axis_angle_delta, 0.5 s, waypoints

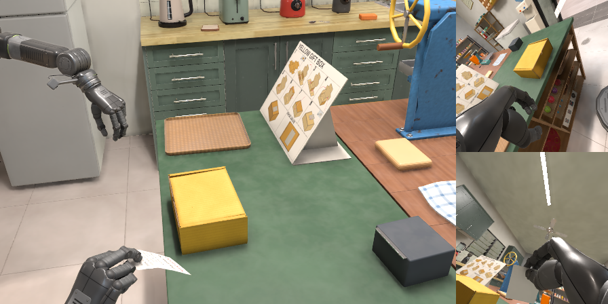R 330 -290 177, 74 63 -23, 23 8 97, 0, tips 14 42 123, 24 50 125, 4 52 125, -11 43 56, -22 42 51. L 333 294 139, 0 0 -100, -71 71 0, 30, tips 15 -24 124, 24 -69 125, 6 -69 126, -10 -40 66, -21 -39 60. Base. Camera 340 -866 688, 25 84 -49, 95 -30 -3

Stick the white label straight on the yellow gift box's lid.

right position: 0.0 0.0 0.0; rotation: 0.97 -0.22 0.08 0.1; gripper: 0.0; thumb: 0.2 2.6 -1.2; index: -0.6 -1.9 -1.0; middle: 0.1 -1.3 -0.8; ring: 0.0 0.0 0.0; little: 0.0 0.0 0.0
left position: 0.0 0.0 0.0; rotation: 0.92 -0.23 0.31 0.1; gripper: 3.0; thumb: 0.0 0.0 0.0; index: 0.0 0.0 0.0; ring: 0.0 -0.1 0.0; little: 0.0 0.0 0.1
base: -0.1 3.0 -6.6
